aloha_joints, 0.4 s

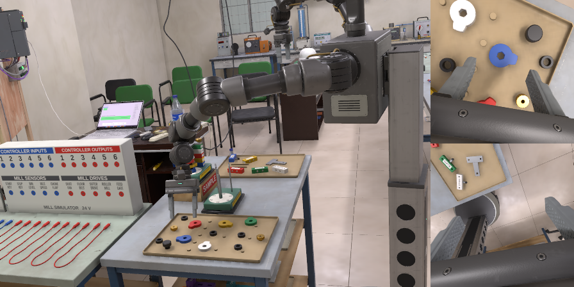R joints -26 140 33 100 -77 42 131, 470 -425 488, 0 0 -100, 0 -100 0, 110. L joints 89 29 -134 65 -69 3 57, 555 473 88, -13 39 -91, 95 30 -1, 69. Torso joints 831. Base. Camera -280 1692 746, 47 -84 -27, -88 -45 -12
[1.550, 0.501, -2.334, 1.139, -1.212, 0.059, 0.990, 0.63, -0.461, 2.439, 0.585, 1.745, -1.341, 0.727, 2.289, 1.00, 0.831, 0.000, 0.000, 0.000]

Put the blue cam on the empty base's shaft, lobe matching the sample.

[1.460, 0.537, -2.241, 1.074, -1.214, -0.065, 0.855, 0.63, -0.462, 2.439, 0.584, 1.745, -1.341, 0.726, 2.288, 1.00, 0.831, 0.000, 0.000, 0.000]
